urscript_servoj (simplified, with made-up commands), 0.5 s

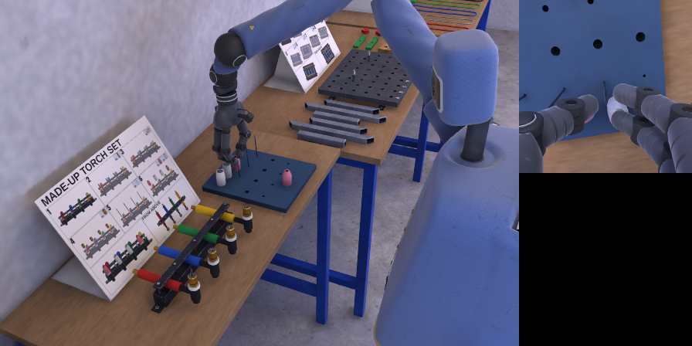R joints 130 29 -127 104 -67 34 77, 744 -168 76, -7 3 -100, 14 99 2, 13, tips 0 -19 177, 15 17 178, -15 17 178. Torso joints 505. Base. Camera -79 963 998, 45 -68 -58, -86 -52 -5
servoj([2.2696, 0.5120, -2.2139, 1.8192, -1.1713, 0.5870, 1.3510])
rq_move(232)
set_thumb([0.000, -0.019, 0.177])
set_index([0.015, 0.017, 0.178])
set_middle([-0.015, 0.017, 0.178])
set_torso([0.505])
set_base([0.000, 0.000, 0.0000])

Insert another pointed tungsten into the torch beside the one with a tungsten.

servoj([2.2689, 0.5119, -2.2142, 1.8183, -1.1711, 0.5867, 1.3504])
rq_move(255)
set_thumb([0.000, -0.011, 0.177])
set_index([0.015, 0.008, 0.179])
set_middle([-0.015, 0.010, 0.178])
set_base([0.000, 0.000, 0.0001])
